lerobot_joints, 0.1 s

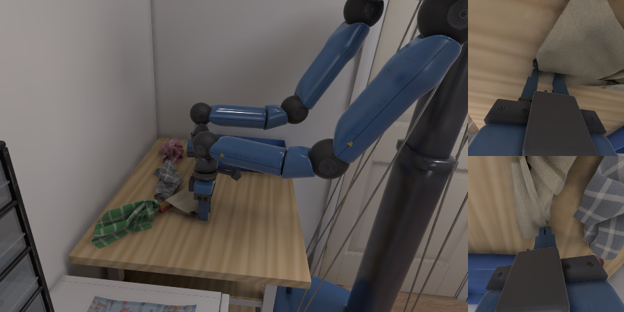R joints -7 22 71 0 -93 -92, 565 -153 27, 1 0 -100, 99 17 1, 1. L joints -18 20 72 0 -92 13, 529 65 14, 0 0 -100, -9 -100 0, 32. Torso joints 780. Base. Camera 480 828 583, -3 -90 -44, -100 0 6
{"right_j1.pos": -7.3, "right_j2.pos": 21.8, "right_j3.pos": 71.1, "right_j4.pos": 0.0, "right_j5.pos": -92.5, "right_j6.pos": -92.2, "right_grip.pos": 1, "left_j1.pos": -18.5, "left_j2.pos": 19.5, "left_j3.pos": 72.1, "left_j4.pos": 0.0, "left_j5.pos": -91.8, "left_j6.pos": 13.3, "left_grip.pos": 34, "t1.pos": 779.8, "forward.pos": 0.0, "left.pos": 0.0, "turn_left.pos": 0.0}

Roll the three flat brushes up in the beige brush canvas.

{"right_j1.pos": -7.3, "right_j2.pos": 21.8, "right_j3.pos": 71.1, "right_j4.pos": 0.0, "right_j5.pos": -92.6, "right_j6.pos": -92.2, "right_grip.pos": 0, "left_j1.pos": -18.6, "left_j2.pos": 19.6, "left_j3.pos": 71.6, "left_j4.pos": 0.0, "left_j5.pos": -91.3, "left_j6.pos": 13.5, "left_grip.pos": 30, "t1.pos": 779.6, "forward.pos": -0.1, "left.pos": 0.0, "turn_left.pos": 0.0}
